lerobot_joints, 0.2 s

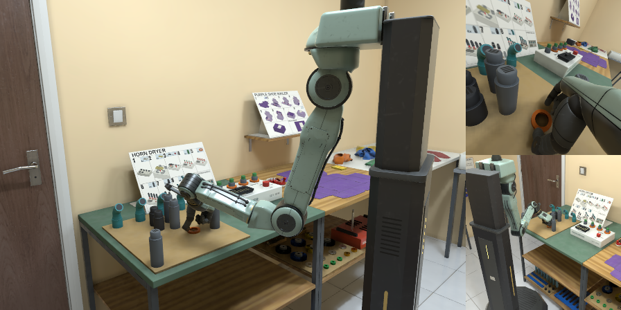R joints -13 10 99 -40 -96 98, 608 -18 31, 32 2 -95, 4 -100 0, 37, tips 20 17 137, 20 94 138, 8 52 89, -13 49 79. Torso joints 609. Base. Camera -232 968 584, 54 -82 -21, -84 -55 -2
{"j1.pos": -13.2, "j2.pos": 9.8, "j3.pos": 98.9, "j4.pos": -40.0, "j5.pos": -96.1, "j6.pos": 98.3, "grip.pos": 32, "thumb_x.pos": 20.0, "thumb_y.pos": 17.4, "thumb_z.pos": 136.7, "index_x.pos": 20.1, "index_y.pos": 94.5, "index_z.pos": 138.1, "middle_x.pos": 8.0, "middle_y.pos": 52.4, "middle_z.pos": 89.4, "ring_x.pos": -13.3, "ring_y.pos": 48.5, "ring_z.pos": 79.5, "t1.pos": 608.8, "forward.pos": 0.0, "left.pos": 0.0, "turn_left.pos": 0.0}

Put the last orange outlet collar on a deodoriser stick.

{"j1.pos": -13.3, "j2.pos": 9.3, "j3.pos": 97.5, "j4.pos": -39.9, "j5.pos": -94.7, "j6.pos": 99.6, "grip.pos": 32, "thumb_x.pos": 20.0, "thumb_y.pos": 18.2, "thumb_z.pos": 137.3, "index_x.pos": 19.7, "index_y.pos": 94.4, "index_z.pos": 138.1, "middle_x.pos": 8.0, "middle_y.pos": 52.4, "middle_z.pos": 89.5, "ring_x.pos": -13.3, "ring_y.pos": 48.5, "ring_z.pos": 78.9, "t1.pos": 608.8, "forward.pos": 0.0, "left.pos": 0.0, "turn_left.pos": 0.0}
